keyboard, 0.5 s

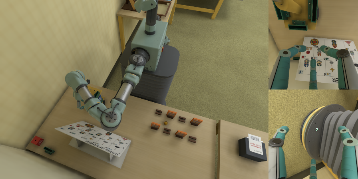R 278 1413 1047, -4 87 -49, -65 -39 -65, 142, tips 0 -82 147, 71 41 147, -71 41 147. L -325 804 408, -8 99 -8, 97 9 22, 46, tips 0 31 147, 27 -16 146, -27 -16 146. Base. Camera 1820, -1 85 53, 100 1 0

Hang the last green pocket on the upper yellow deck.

R> a1 w1 L> a2 w2 B 112 -24 4.9
